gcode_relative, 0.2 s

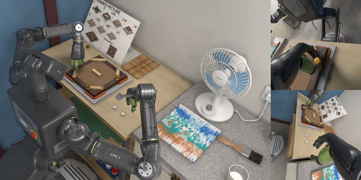R 332 -237 197, 0 0 -100, 49 87 0, 31, tips 15 24 124, 23 70 125, 6 70 125, -10 41 66, -21 39 59. L 408 296 61, 0 0 -100, 68 73 0, 29, tips 15 -25 125, 24 -69 125, 6 -69 125, -10 -40 64, -21 -38 58. Base. Camera -358 -825 1191, 55 46 -70, 70 -71 8

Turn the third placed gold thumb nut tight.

T2 G91 G1 X0.0 Y0.0 Z0.0 A0.0 B0.0 C0.0 S27.5
T2 M100 (middle) 0.0 1.1 0.1
T2 M100 (ring) 0.0 -0.4 1.2
T2 M100 (little) -0.2 -0.3 1.5
